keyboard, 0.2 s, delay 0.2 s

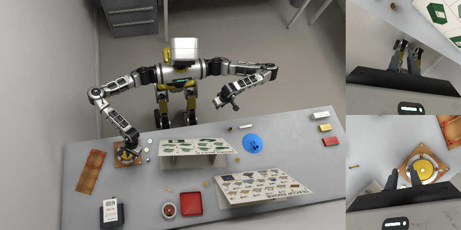R -225 1191 200, -16 91 -37, -89 3 45, 30. L 297 1106 486, 0 100 1, -91 0 -41, 22. Base. Camera 1329, 1 93 36, 100 -2 0

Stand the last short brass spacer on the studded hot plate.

R> a25 f17 s44 k4 q2 j2
